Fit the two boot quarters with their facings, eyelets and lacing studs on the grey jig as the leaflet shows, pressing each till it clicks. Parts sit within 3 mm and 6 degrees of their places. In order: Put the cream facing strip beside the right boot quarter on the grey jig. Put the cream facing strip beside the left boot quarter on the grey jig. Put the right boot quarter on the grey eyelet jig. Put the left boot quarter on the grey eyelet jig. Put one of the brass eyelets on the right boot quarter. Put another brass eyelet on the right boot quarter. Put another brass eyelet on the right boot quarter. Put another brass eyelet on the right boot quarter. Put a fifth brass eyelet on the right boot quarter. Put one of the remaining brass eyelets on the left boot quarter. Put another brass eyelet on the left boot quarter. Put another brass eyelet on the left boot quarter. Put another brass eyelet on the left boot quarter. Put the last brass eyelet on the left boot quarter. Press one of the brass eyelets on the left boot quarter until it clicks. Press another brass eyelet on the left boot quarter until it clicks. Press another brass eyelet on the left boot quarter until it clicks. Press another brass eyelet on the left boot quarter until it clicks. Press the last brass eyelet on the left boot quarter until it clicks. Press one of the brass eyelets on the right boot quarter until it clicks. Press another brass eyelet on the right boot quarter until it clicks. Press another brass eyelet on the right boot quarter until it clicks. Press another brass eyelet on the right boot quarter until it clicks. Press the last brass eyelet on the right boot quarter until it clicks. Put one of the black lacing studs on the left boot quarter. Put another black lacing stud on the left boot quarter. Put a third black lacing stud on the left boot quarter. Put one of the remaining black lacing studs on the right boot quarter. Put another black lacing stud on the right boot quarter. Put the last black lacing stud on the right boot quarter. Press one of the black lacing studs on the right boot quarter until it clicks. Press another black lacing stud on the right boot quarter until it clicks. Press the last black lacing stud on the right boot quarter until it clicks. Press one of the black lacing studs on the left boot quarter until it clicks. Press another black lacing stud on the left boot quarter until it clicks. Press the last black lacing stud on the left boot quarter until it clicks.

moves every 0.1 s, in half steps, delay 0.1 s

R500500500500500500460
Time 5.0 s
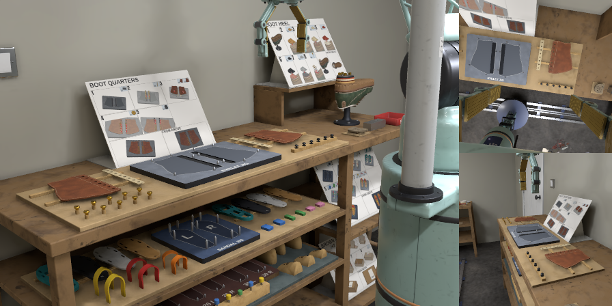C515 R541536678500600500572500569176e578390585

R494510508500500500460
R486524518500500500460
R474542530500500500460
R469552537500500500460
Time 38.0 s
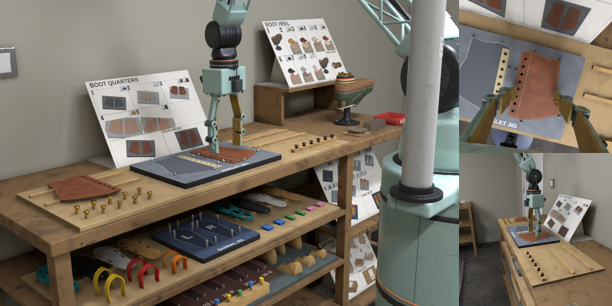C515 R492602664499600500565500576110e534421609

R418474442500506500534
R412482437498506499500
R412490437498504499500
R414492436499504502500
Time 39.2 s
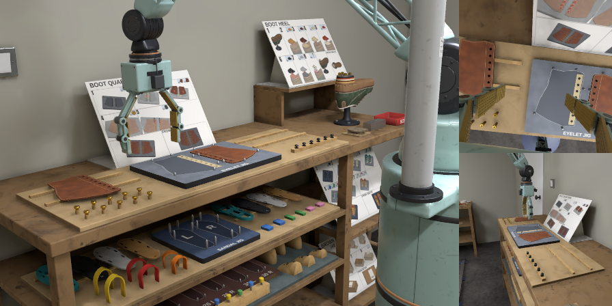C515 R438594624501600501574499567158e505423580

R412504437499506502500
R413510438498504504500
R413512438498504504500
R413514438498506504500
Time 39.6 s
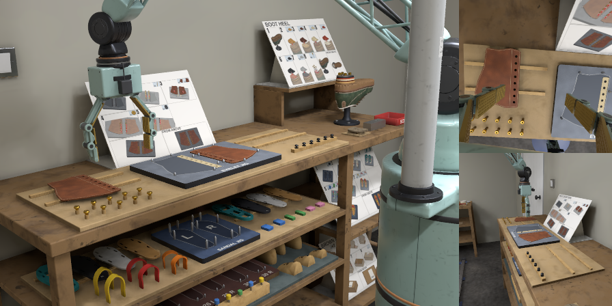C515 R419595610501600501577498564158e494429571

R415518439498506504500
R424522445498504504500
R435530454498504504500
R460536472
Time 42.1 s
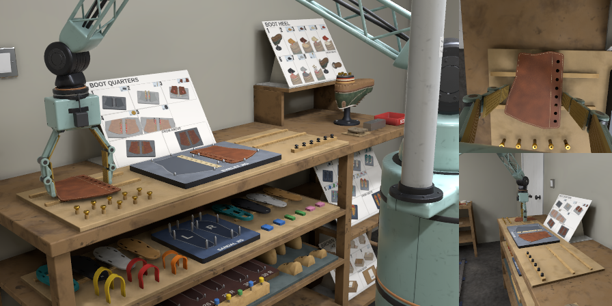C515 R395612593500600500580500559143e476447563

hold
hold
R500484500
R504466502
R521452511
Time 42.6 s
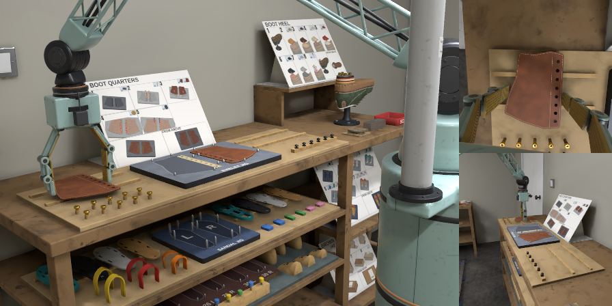C515 R395609593500600500580500559143e477446563

R541454527
R563462541
R575472548
R581482550
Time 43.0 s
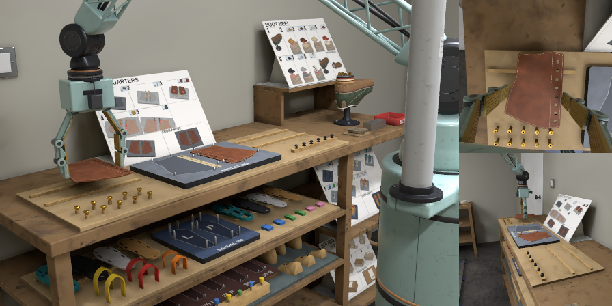C515 R405601600499600500580501559143e485437565

R582486551
R584492552
R582494551
R583496549
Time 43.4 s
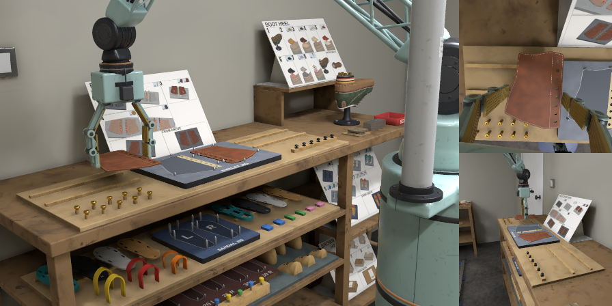C515 R423598611498600500580502559143e495428572

R582498551
R582500551
R582502551
R582504551
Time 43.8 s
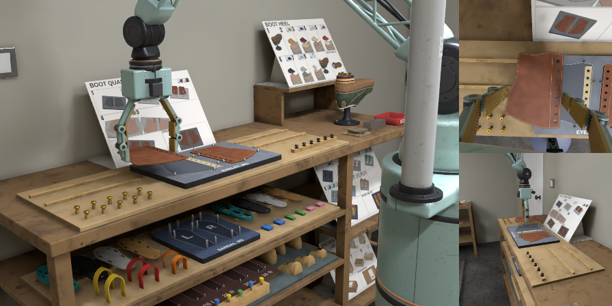C515 R441598622499600499580501559143e505423580

R582508551
R573514547
R564518539
R543524525
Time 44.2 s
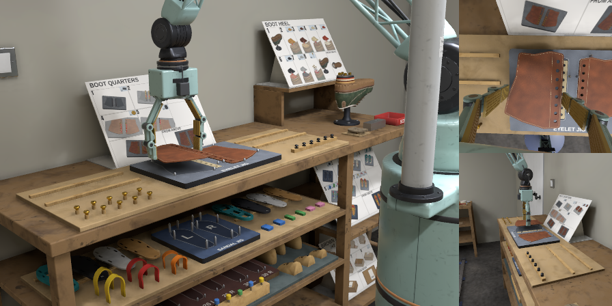C515 R458600633499600499580502559143e514421588

R524530515
R510526507
R501518503
hold
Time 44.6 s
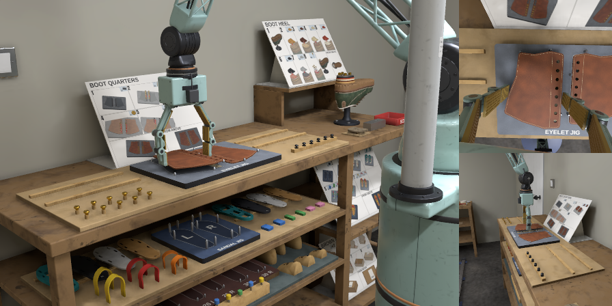C515 R463606636500600500581500559143e514423593

hold
hold
R500504500
R502510501
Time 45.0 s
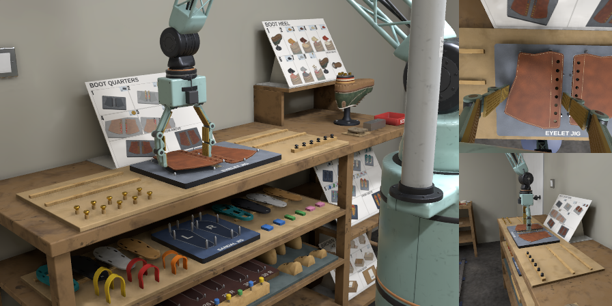C515 R463606636500600500580500559143e514424593

R500512500
R500510500
R500508500
R500508500
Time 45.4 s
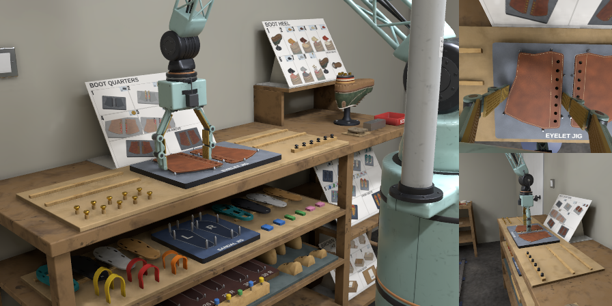C515 R463608636500600500580500559143e513425594

hold
hold
hold
hold
R500500500500500500511
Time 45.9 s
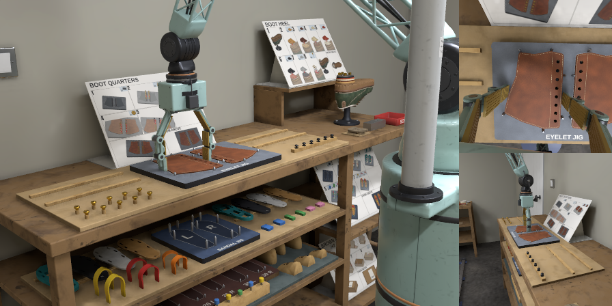C515 R463609636500600500580500559143e512426594

hold
hold
hold
R500490500
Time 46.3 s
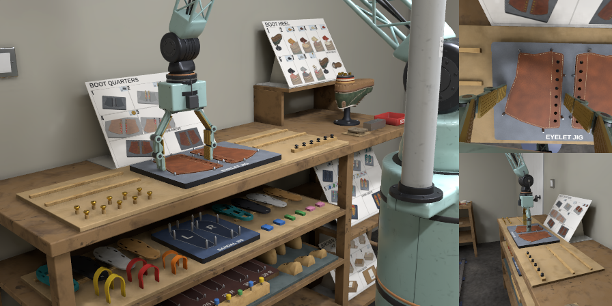C515 R463609636500600500580500559154e512426594

R500472500
R503468499
hold
hold
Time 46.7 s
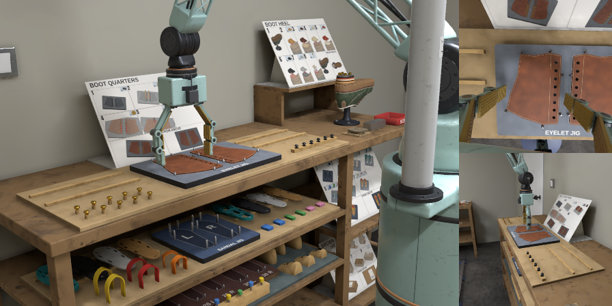C515 R463605636500600500580500559154e514423592

hold
hold
R498500499500500500460
R498500499500500500460
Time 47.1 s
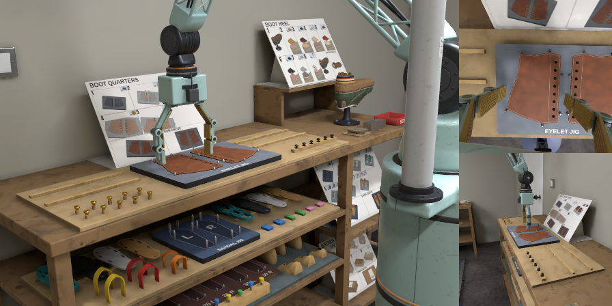C515 R463605636500600500580500559154e515423592

R500500500500500500460
R499500502500500500460
R500500500500500500460
R500500500500500500460
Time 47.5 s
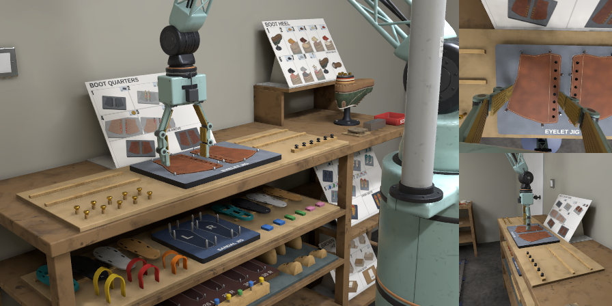C515 R463605636500600500580500559118e514423592

R500498500500500500460
R500500500500500500460
R500500500500500500460
R500500500500500500460
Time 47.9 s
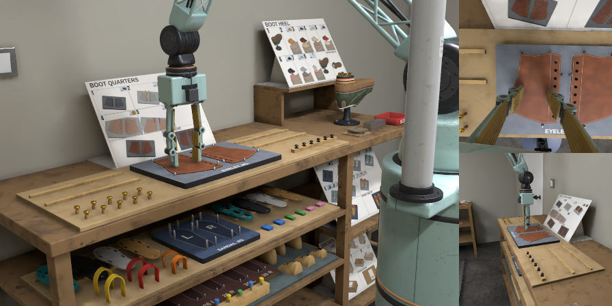C515 R463605636500600500580500559061e514423592

R500500500500500500468
hold
hold
hold
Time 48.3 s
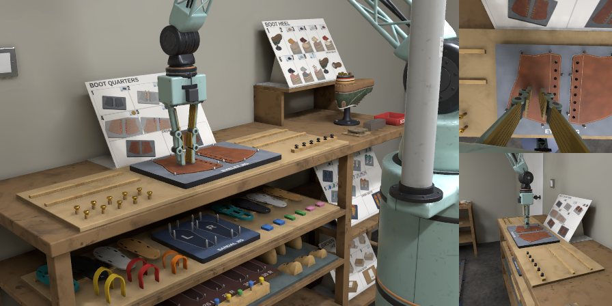C515 R463605636500600500580500559021e514423592

R500502500
R500510500
R500518500
R500526500
R500530500
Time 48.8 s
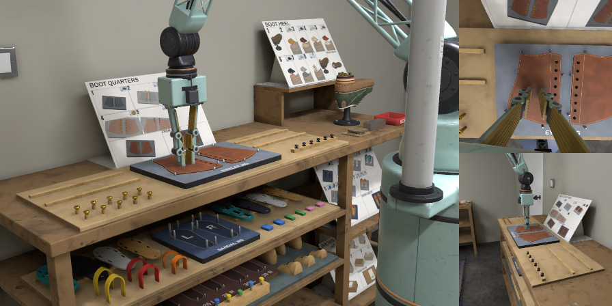C515 R463606636500600500580500559021e514424593

R500532500
R500526500
R500516500
R500512500
hold
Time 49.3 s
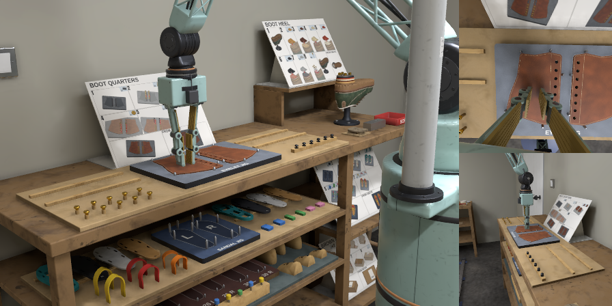C515 R463606636500600500580500559021e514424593

hold
R500492500500500500504
R497472497
R488462473500498500500
R476466446500496500500
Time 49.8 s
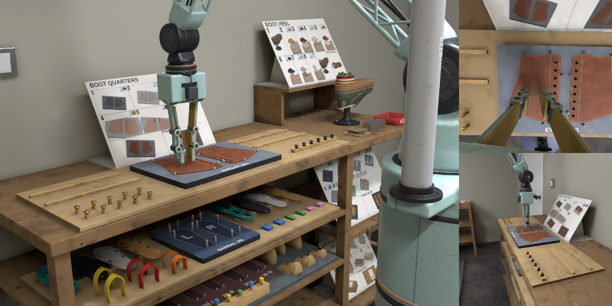C515 R463602635500600500580500559025e515422591

R464480423500496500500
R461486413500496500500
R457494409498494499500
R457498409498494499500
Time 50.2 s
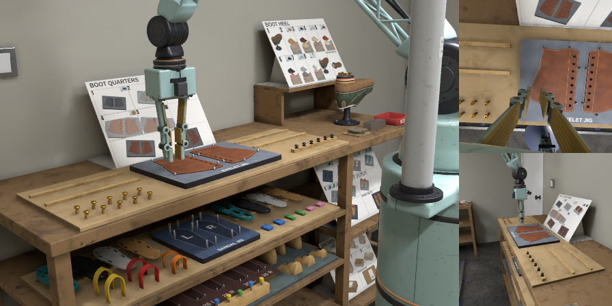C515 R455598618500600501578500562025e513417580

R457500409498494499500
R459500410497494501500
R457504409497494501500
R458508412497494501500
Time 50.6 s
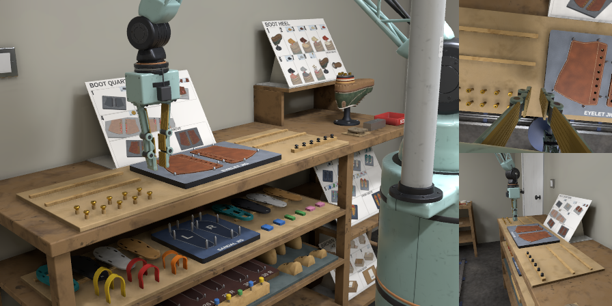C515 R446598598501600501576499566025e506416568

R461514420497494501500
R469520432
R482530457497498503500
R492538483
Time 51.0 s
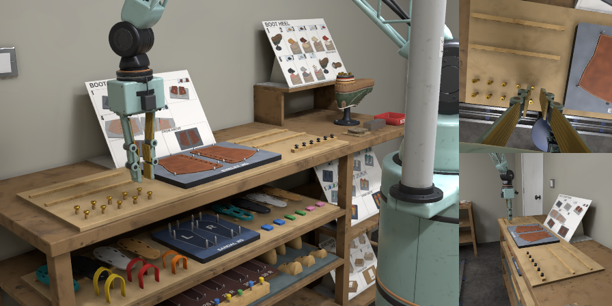C515 R438601582501600502573498568025e499418557

R499532497
R500518500
R502506501
hold
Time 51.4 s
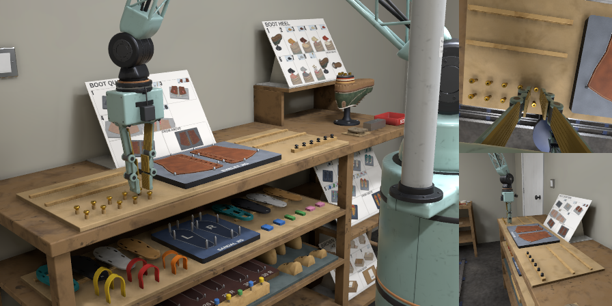C515 R438607581500600500573500568025e496422558

R500502500
hold
hold
hold
R500500500500500500482
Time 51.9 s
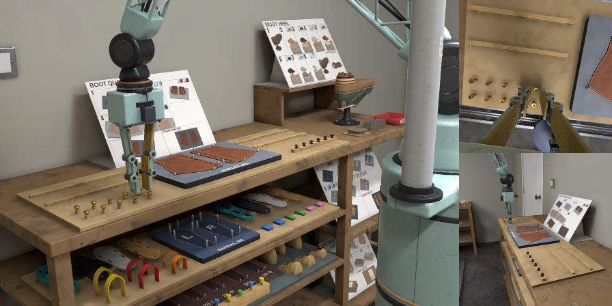C515 R438607581500600500573500568025e496422558

hold
hold
hold
hold
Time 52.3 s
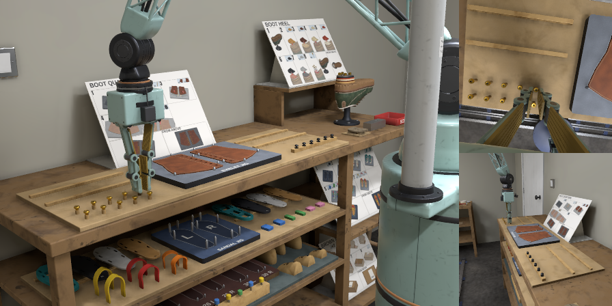C515 R438607581500600500573500568013e496422558

hold
R500500500500500500494
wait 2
R500482500
R503464503
R521454518
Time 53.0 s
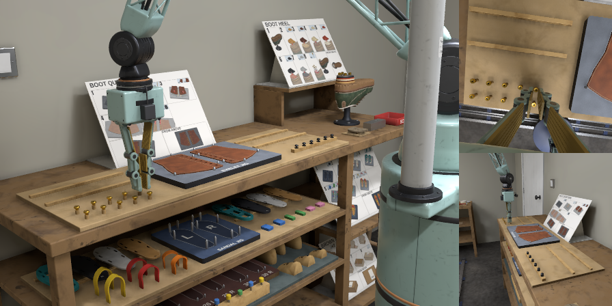C515 R438604581499600500573500568012e496421558

R540458539
R558466556
R568474569
R573484573
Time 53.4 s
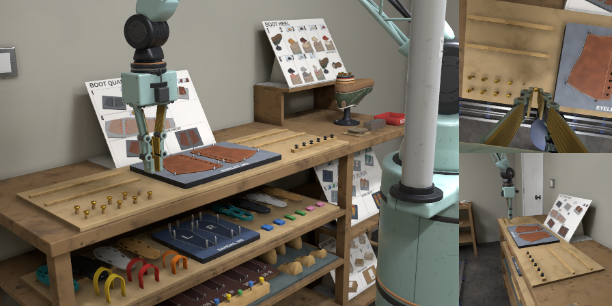C515 R447596590498600500573501568012e506414561

R575488574
R575494572
R575496572
R575498572
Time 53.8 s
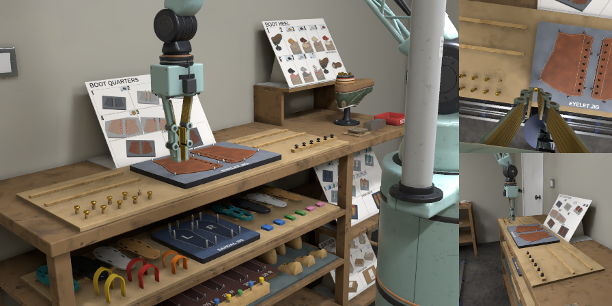C515 R463594606498600499573502568012e517410571

R575500574
R573502573
R575504574
R575508572
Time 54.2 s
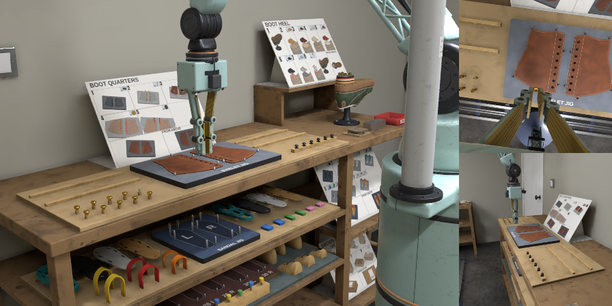C515 R480593622498600499573502568012e526408581

R574514571
R568518565
R557522555
R537530536
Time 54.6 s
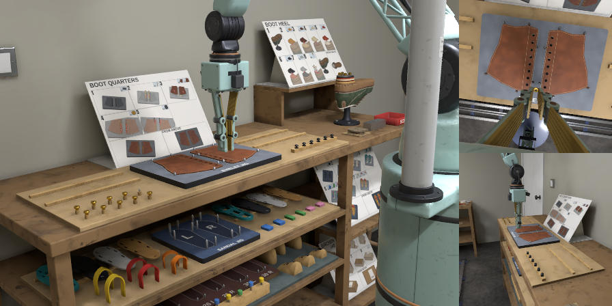C515 R495596637498600499573502568012e535409592

R516536518
R504530506
R500520500
hold
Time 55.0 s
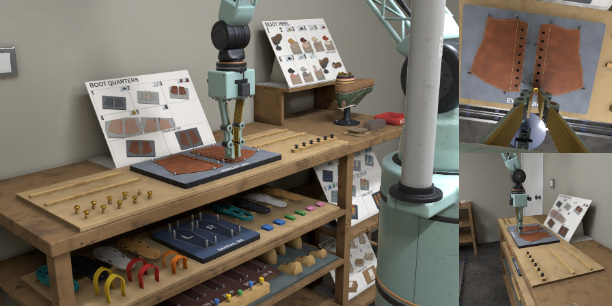C515 R499603640500600500573501568012e535413599

hold
hold
R499506502
R501510503
R502510501
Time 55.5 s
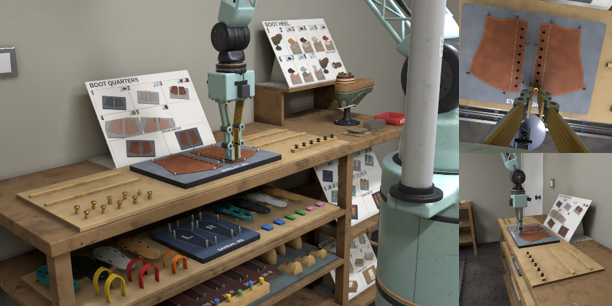C515 R498604640500600500573500568012e534414599

R500508500
hold
hold
hold
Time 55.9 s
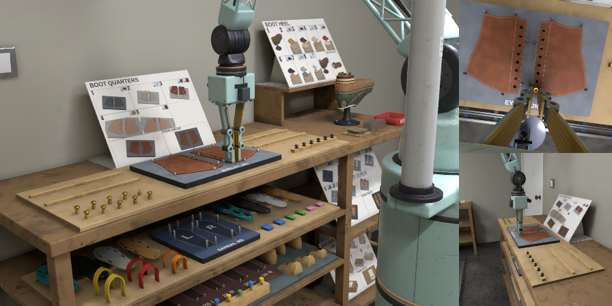C515 R498606640500600500573500568012e533415600

hold
R500500500500500500510
R500500500500500500507
hold
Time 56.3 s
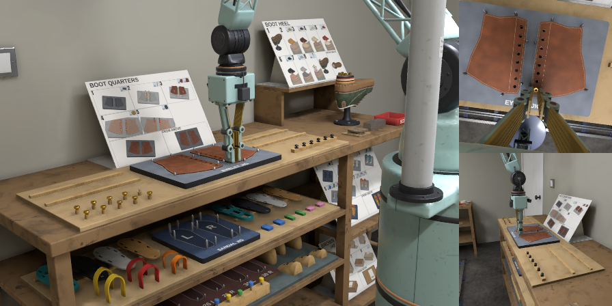C515 R498606640500600500573500568012e533415600

hold
hold
hold
R500482500500500500505
R497466497
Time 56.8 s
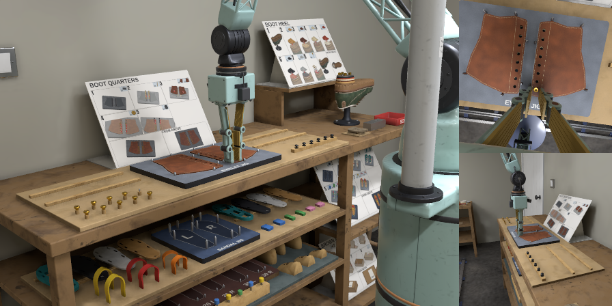C515 R498605640500600500573500568020e533415600

R480458476
R458466456
R443474436
R436484426
